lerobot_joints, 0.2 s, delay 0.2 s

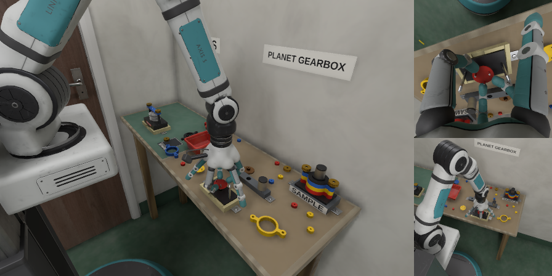R joints 21 30 128 0 22 -40, 429 -140 45, -1 0 -100, 94 33 -1, 36, tips 0 -25 133, 100 -33 140, 15 21 133, -16 21 133, -92 -30 144. Torso joints 706. Base. Camera 106 -549 511, 49 72 -50, 82 -57 -2
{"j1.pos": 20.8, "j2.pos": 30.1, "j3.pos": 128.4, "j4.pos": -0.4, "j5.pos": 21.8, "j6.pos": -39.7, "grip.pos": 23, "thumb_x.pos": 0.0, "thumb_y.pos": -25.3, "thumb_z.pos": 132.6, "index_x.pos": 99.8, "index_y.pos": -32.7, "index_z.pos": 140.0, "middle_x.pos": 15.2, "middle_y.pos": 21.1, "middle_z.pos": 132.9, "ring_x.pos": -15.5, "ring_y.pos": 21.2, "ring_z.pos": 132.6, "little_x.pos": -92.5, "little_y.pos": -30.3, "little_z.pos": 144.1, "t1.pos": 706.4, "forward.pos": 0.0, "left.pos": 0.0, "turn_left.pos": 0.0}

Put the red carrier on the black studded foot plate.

{"j1.pos": 21.2, "j2.pos": 31.1, "j3.pos": 127.9, "j4.pos": 0.7, "j5.pos": 21.4, "j6.pos": -46.5, "grip.pos": 13, "thumb_x.pos": 0.0, "thumb_y.pos": -20.7, "thumb_z.pos": 129.8, "index_x.pos": 100.1, "index_y.pos": -32.9, "index_z.pos": 140.1, "middle_x.pos": 13.1, "middle_y.pos": 18.6, "middle_z.pos": 131.1, "ring_x.pos": -13.2, "ring_y.pos": 18.8, "ring_z.pos": 130.9, "little_x.pos": -92.2, "little_y.pos": -30.3, "little_z.pos": 144.2, "t1.pos": 706.4, "forward.pos": -0.2, "left.pos": 0.1, "turn_left.pos": 0.0}
